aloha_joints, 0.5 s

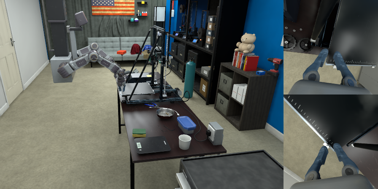R joints 121 -4 4 73 -12 -43 -49, 508 -132 142, 7 17 -98, 89 -46 -1, 15. L joints 118 17 25 87 9 -11 -9, 531 152 123, 42 -29 -86, -1 -95 32, 15. Torso joints 492. Base. Camera 353 -1995 858, 17 91 -38, 98 -18 1
[2.066, 0.303, 0.428, 1.513, 0.156, -0.184, -0.152, 0.20, 2.119, -0.075, 0.066, 1.272, -0.205, -0.743, -0.852, 0.21, 0.492, 0.000, 0.000, 0.000]

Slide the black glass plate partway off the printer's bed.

[2.066, 0.303, 0.428, 1.513, 0.156, -0.184, -0.152, 0.20, 2.137, 0.168, 0.220, 1.457, -0.057, -0.391, -0.322, 0.21, 0.492, 0.000, 0.000, 0.000]
